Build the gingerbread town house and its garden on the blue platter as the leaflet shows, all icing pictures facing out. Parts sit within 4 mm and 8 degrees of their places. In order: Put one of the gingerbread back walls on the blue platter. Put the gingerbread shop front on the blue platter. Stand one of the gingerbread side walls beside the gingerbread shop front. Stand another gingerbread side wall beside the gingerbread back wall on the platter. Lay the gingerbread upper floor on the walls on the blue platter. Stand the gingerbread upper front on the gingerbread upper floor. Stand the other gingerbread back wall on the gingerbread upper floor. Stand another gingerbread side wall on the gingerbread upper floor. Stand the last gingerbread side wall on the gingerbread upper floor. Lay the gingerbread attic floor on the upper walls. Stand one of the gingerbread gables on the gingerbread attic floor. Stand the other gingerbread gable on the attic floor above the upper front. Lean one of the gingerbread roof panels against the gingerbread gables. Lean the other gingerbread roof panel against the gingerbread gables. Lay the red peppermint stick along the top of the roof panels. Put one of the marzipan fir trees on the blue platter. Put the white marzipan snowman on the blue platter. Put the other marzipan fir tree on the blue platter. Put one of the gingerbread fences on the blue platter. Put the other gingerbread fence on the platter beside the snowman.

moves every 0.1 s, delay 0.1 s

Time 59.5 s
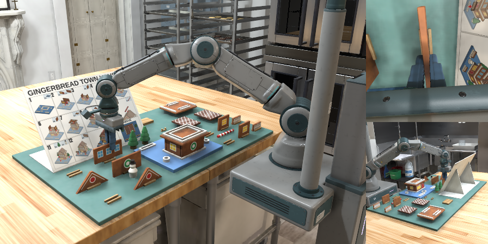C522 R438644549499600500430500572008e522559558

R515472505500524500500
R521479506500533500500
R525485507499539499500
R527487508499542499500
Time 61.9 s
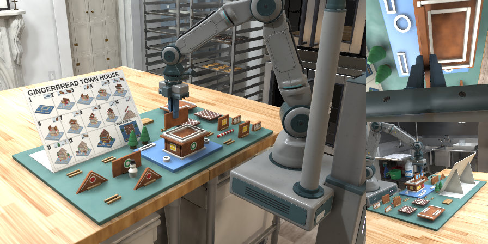C522 R494625566500600500572500431008e566522543

hold
hold
hold
R500503500
R501506500
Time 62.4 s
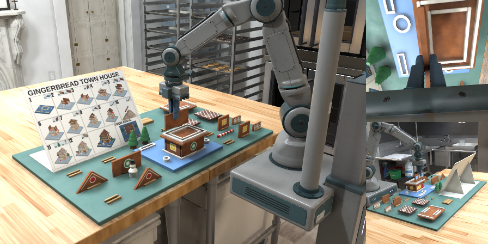C522 R494625566500600500572500431008e566522543

R501507499
R501506500501499500500
R500506500
R500507500500500500500
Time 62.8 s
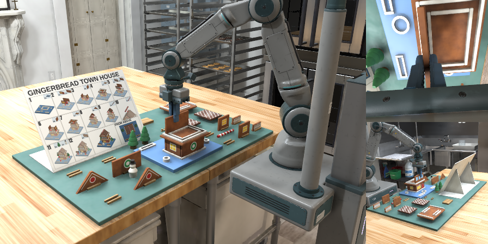C522 R494628566500600501573500431008e565523543

hold
R500501500
R500500500
hold
R500500500500500500510
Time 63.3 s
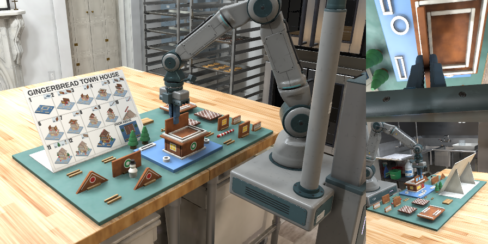C522 R494629566500600500572500431008e564523544

hold
hold
hold
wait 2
R500494500
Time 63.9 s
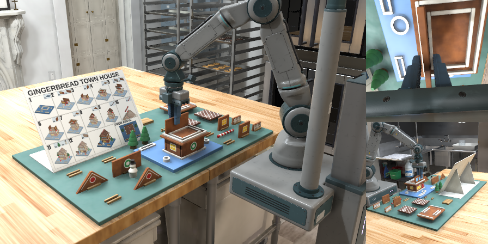C522 R494629566500600500572500431018e564523544

R500487500
R499476499
R497469497
R489475490
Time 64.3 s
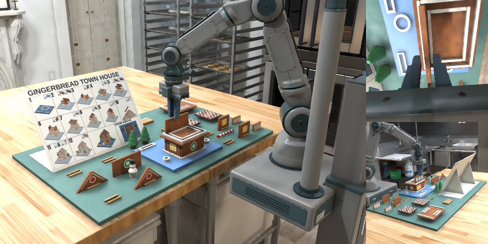C522 R493620565500600500572500431018e568521543

R480487481
R470504471
R463515463500500500504
R459521460
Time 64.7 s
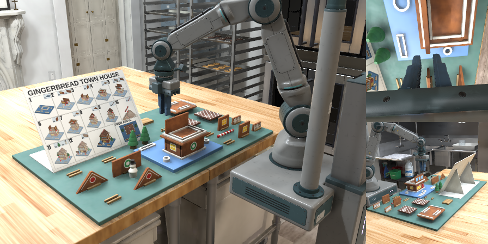C522 R482620554500600500572500431022e560524540

R458521459
R458522459
R458521459
R461520462
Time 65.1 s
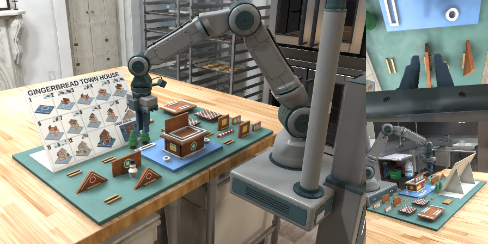C522 R464629536501600501572500431022e543534534

R466518467e470525490
R476516477
R485515486
R493512493
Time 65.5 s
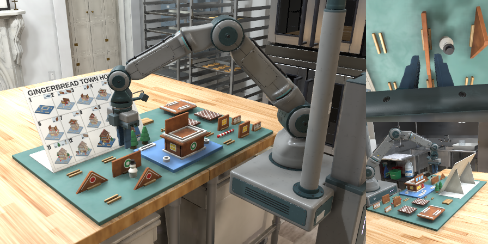C522 R452636525501600501572500431022e533543531

R498509498
R500505501
hold
hold
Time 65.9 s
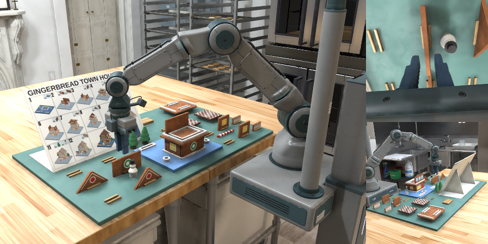C522 R452639525500600500572500431022e532544530

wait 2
R500503500
R501506500
R501510500
R501513500
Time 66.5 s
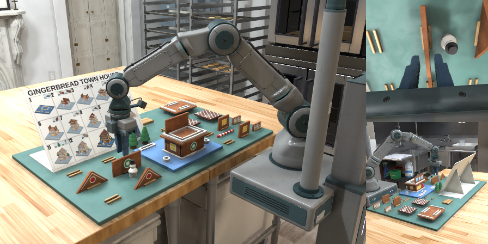C522 R452641525500600500572500431022e531545530

R500517500
R500519500
R500515500
R500510500
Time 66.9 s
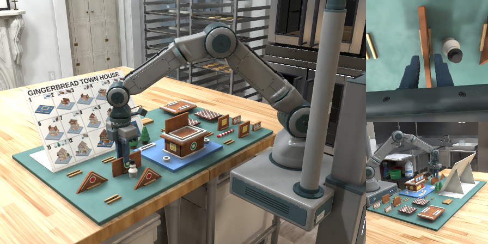C522 R452649525500600500572500431022e529547530

hold
R500502500
hold
R500500500500501500486
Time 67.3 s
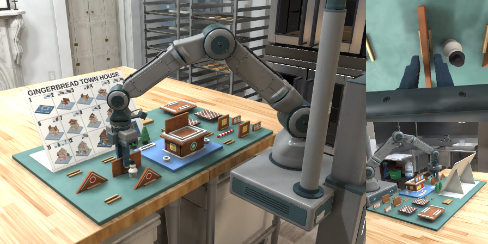C522 R452650525500600500572500431022e528548530

hold
hold
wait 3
R501494501
R502485501
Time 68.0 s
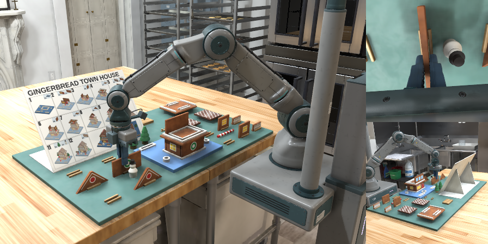C522 R452649525500600500572500430007e529548530

R508471504
R517458508
R532450515
R545449521
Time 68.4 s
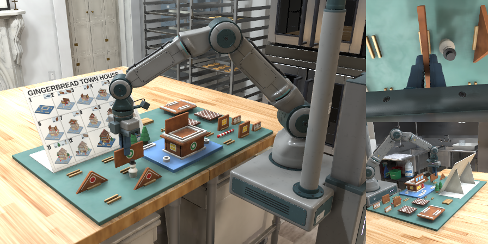C522 R457636527500600500572500430007e539537532

R553457526
R557469528500499499500
R559481528
R559489528
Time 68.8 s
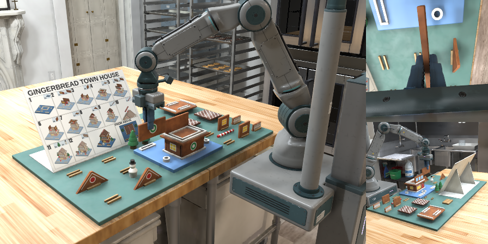C522 R480620538500600500572501431007e563523536

R558495527
R553500525
R542510520
R529517513
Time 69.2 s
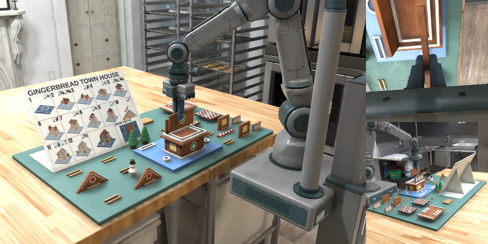C522 R503618549500600500572500431007e581518539

R515517507
R505511503
R501506501
hold
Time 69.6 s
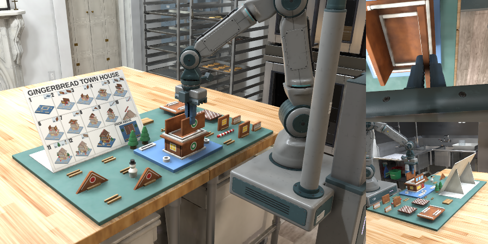C522 R509624552500600500572500431007e581518539

R500501500
hold
hold
hold
R500502500
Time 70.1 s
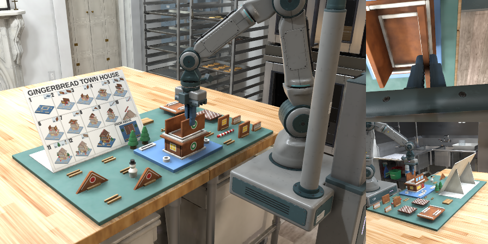C522 R509625552500600500572500431007e581518539

R500506500
R500507500
R500506500
R500506500
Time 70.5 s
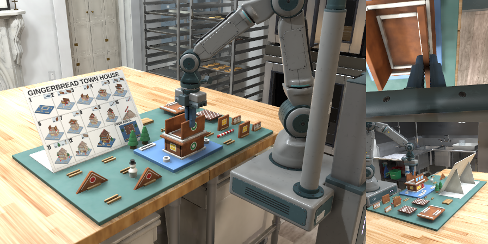C522 R509627552500600500572500431007e580518539

R500507500
hold
R500501500
hold
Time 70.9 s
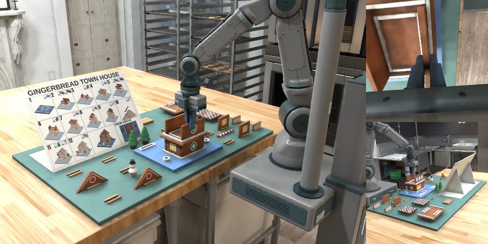C522 R509629552500600500572500431007e578518539

hold
R500501500499500500510
hold
hold
hold
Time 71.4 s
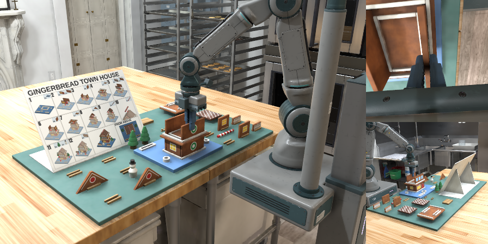C522 R509629552500600500572499431007e578519539

hold
hold
hold
hold
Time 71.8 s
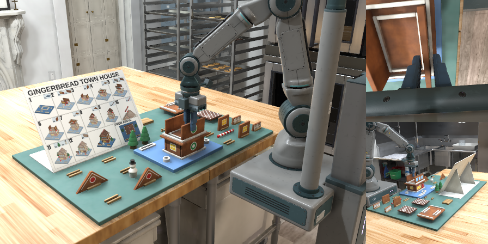C522 R509630552500600499572499431017e578519539

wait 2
R500493501
R500485501
R502475501
R505469504
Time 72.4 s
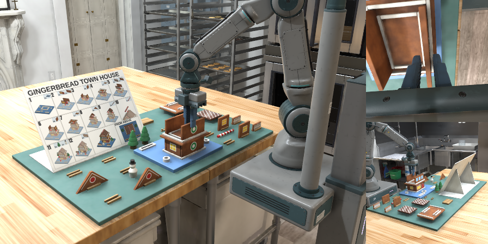C522 R509624552500600499572499431017e582518539

R513473512
R523483521
R534497531
R542507538500500500504
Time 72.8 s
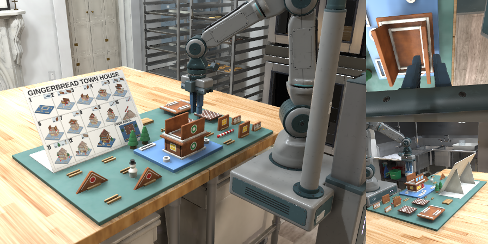C522 R518616560500600499572500431017e593516540

R546512541
R546513542
R546513542
R547512542
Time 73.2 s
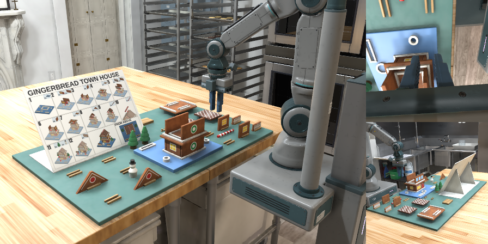C522 R538621578500600499572500431021e602516540

R547512542
R546513542
R543517540
R538521535
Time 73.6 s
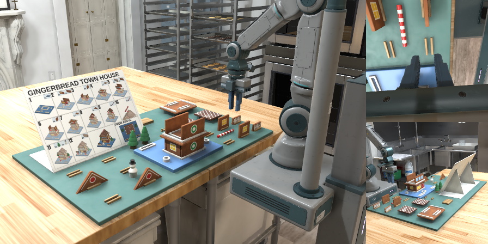C522 R557627596500600499572500431021e602516541

R528525526
R517526517
R508521509
R503513503
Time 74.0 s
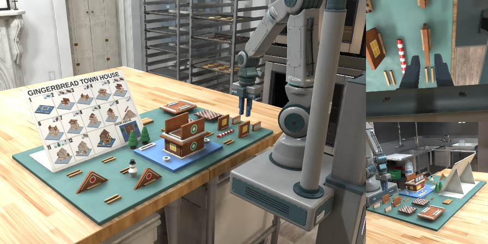C522 R566638604500600499572499431021e592517548

R500506500501500500500
hold
hold
hold
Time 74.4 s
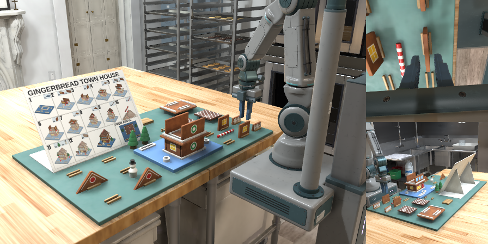C522 R566639604500600500572500431021e591517548

R500500500
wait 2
R500503500
R500506500
R500510500
R500513500
